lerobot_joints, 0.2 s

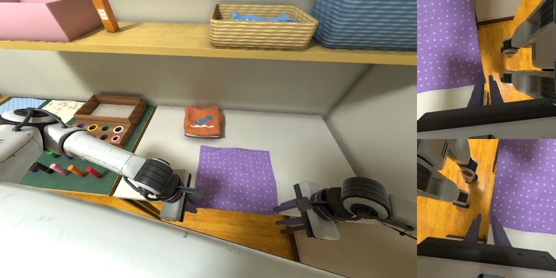R joints 53 67 -84 132 -112 67 -34, 285 -196 825, -3 24 -97, 99 14 1, 31. L joints 65 47 -104 139 -130 70 16, 242 97 825, 3 -24 -97, -99 -14 0, 14. Torso joints 399. Base. Head 14 52. Camera 143 18 1361, 60 15 -79, 24 -97 0
{"right_j1.pos": 53.0, "right_j2.pos": 67.4, "right_j3.pos": -83.7, "right_j4.pos": 132.2, "right_j5.pos": -112.0, "right_j6.pos": 67.2, "right_j7.pos": -33.6, "right_grip.pos": 24, "left_j1.pos": 64.6, "left_j2.pos": 47.2, "left_j3.pos": -103.7, "left_j4.pos": 139.5, "left_j5.pos": -129.7, "left_j6.pos": 69.7, "left_j7.pos": 15.6, "left_grip.pos": 11, "t1.pos": 398.6, "forward.pos": 0.0, "left.pos": 0.0, "turn_left.pos": 0.0, "pan.pos": 14.0, "tilt.pos": 51.9}

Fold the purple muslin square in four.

{"right_j1.pos": 53.7, "right_j2.pos": 68.1, "right_j3.pos": -83.1, "right_j4.pos": 132.8, "right_j5.pos": -110.8, "right_j6.pos": 67.8, "right_j7.pos": -33.9, "right_grip.pos": 30, "left_j1.pos": 65.4, "left_j2.pos": 47.6, "left_j3.pos": -103.1, "left_j4.pos": 140.4, "left_j5.pos": -128.5, "left_j6.pos": 70.4, "left_j7.pos": 15.7, "left_grip.pos": 30, "t1.pos": 398.6, "forward.pos": 0.1, "left.pos": 0.0, "turn_left.pos": 0.0, "pan.pos": 14.0, "tilt.pos": 51.9}
